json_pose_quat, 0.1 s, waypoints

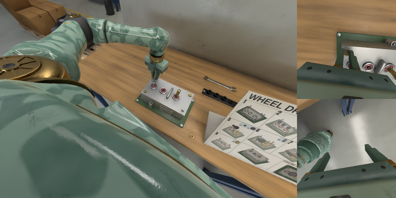R 120 -527 129, 0 -1 -100, 1 -100 1, 110. L 433 269 108, -1 0 -100, 0 -100 0, 16. Base. Head 40 60. Camera 106 42 539, 38 32 -87, 64 -77 0
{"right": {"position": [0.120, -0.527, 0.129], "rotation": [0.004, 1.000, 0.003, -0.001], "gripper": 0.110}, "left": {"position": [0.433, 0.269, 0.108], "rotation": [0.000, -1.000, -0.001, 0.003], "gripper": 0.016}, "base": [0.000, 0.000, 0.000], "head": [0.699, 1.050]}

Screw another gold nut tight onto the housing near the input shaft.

{"right": {"position": [0.121, -0.527, 0.129], "rotation": [0.004, 1.000, -0.003, 0.001]}, "left": {"position": [0.434, 0.269, 0.107], "rotation": [-0.002, -0.970, 0.245, 0.001], "gripper": 0.000}, "base": [0.001, 0.000, 0.000]}
